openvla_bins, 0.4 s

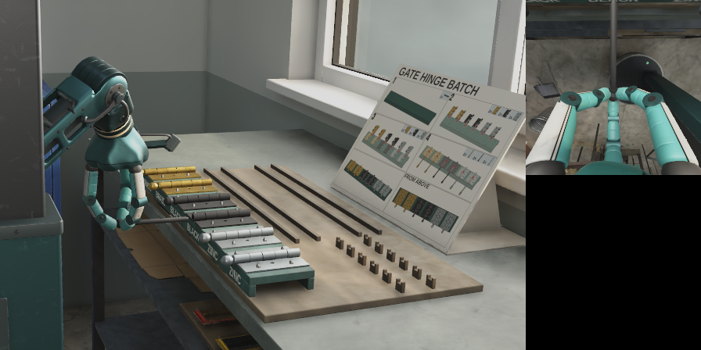R -229 72 1292, -1 96 28, -13 28 -95, 9, tips 0 -13 151, 11 6 151, -11 6 151. Base. Camera 476, 5 -96 -26

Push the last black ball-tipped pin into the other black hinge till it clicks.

131 129 129 129 126 127 16 128 128 128 128 128 128 128 128 128 128 128 128
